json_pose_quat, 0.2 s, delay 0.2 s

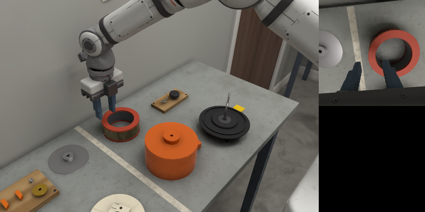R 691 219 104, 1 1 -100, 0 -100 -1, 38. Base. Camera 126 614 632, 53 -59 -60, -74 -68 1
{"arm": {"position": [0.691, 0.219, 0.104], "rotation": [0.003, -1.000, 0.001, -0.003], "gripper": 0.038}, "base": [0.000, 0.000, 0.000]}

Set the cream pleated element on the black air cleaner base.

{"arm": {"position": [0.688, 0.219, 0.071]}}
